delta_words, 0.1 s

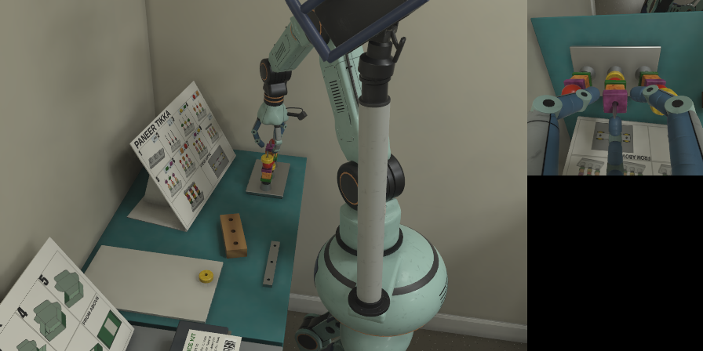R 59 839 1360, 0 100 1, -64 0 -77, 42, tips 0 -30 147, 26 15 147, -24 14 146. Base. Camera 978, 2 58 82, 100 -4 0

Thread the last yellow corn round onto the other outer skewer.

R right 0 open 3t500500500i500500500m498501500 B500500500
